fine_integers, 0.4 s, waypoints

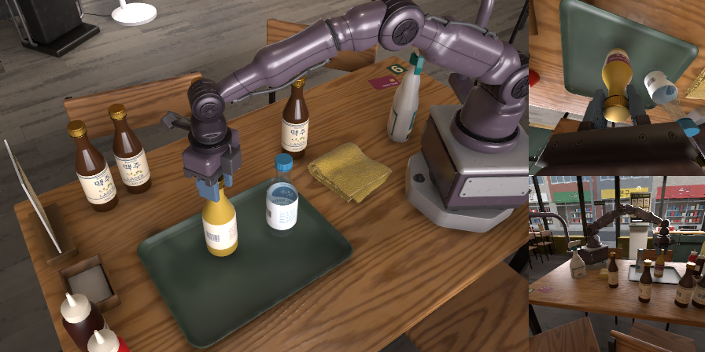R 536 145 191, 0 0 -100, -50 -87 0, 32. Camera 464 694 763, -2 -71 -71, -100 3 0
53585,14471,19071,-30295,8127,-7,3200

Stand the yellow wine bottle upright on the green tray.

53579,14413,18153,-30301,8122,9,2183
